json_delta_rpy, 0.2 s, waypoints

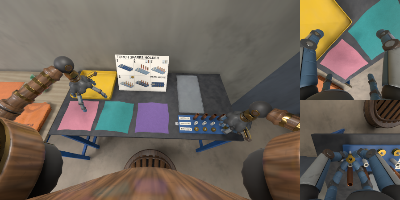R 363 -515 72, 0 0 -100, 71 71 0, 23, tips 0 -21 178, 24 -1 178, 1 22 178, -21 0 178. L 528 441 168, 0 0 -100, 0 -100 0, 195, tips 0 110 179, 110 0 179, 0 -110 179, -110 0 179. Base. Camera 102 2 848, 51 2 -86, 3 -100 0

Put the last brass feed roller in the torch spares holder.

{"right": {"position": {"x": -0.1, "y": -0.4, "z": -16.7}, "rotation": {"roll": -0.1, "pitch": 0.0, "yaw": 0.0}, "grip": 0.05, "thumb": {"thumb_x": 0.0, "thumb_y": 9.5, "thumb_z": -4.8}, "index": {"index_x": -14.2, "index_y": 0.4, "index_z": -7.2}, "middle": {"middle_x": 1.0, "middle_y": -14.0, "middle_z": -7.0}, "ring": {"ring_x": 13.7, "ring_y": -1.1, "ring_z": -7.7}}, "left": {"position": {"x": 0.0, "y": 0.1, "z": -0.1}, "rotation": {"roll": 0.0, "pitch": -0.1, "yaw": 0.0}}, "base": {"forward": -0.2, "left": -0.1, "turn_left": 0.0}}
